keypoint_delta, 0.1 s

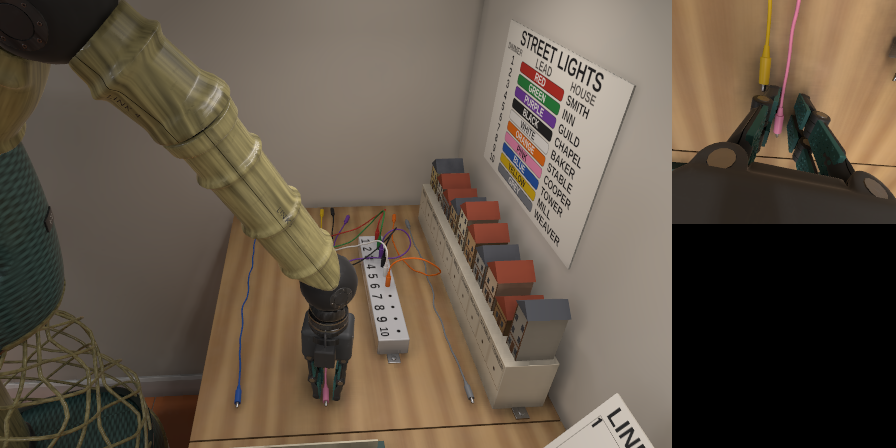R -5 699 550, 0 100 1, 99 0 -12, 21. Base. Camera 718, 1 55 83, 100 -1 0

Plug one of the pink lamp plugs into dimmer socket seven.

R500499501510501498491501501
